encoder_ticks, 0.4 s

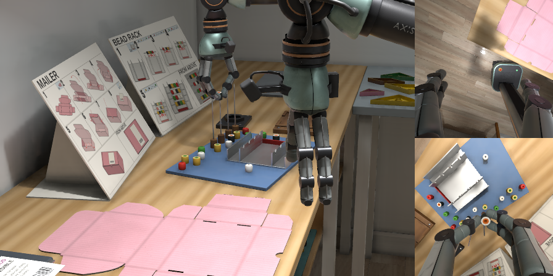R joints 5 34 85 39 -93 -27, 431 -429 165, -3 9 -100, 91 41 1, 7, tips 0 -12 145, 12 12 147, -12 12 146. L joints -1 36 115 38 -108 105, 396 363 262, 0 0 -100, 0 -100 0, 126, tips 0 75 145, 12 -74 147, -12 -74 147. Torso joints 931. Base. Camera 586 1206 599, -7 -95 -32, -100 8 -2
2104,2437,3016,2494,989,1741,7,0,-12,145,12,12,147,-12,12,146,2031,2454,3354,2481,814,3242,126,0,75,145,12,-74,147,-12,-74,147,931,0,0,2048

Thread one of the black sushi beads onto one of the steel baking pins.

2019,2639,3001,2706,1076,1822,0,0,-5,142,12,6,144,-12,7,144,2032,2453,3353,2480,813,3242,126,0,75,145,12,-74,147,-12,-74,147,931,0,0,2048
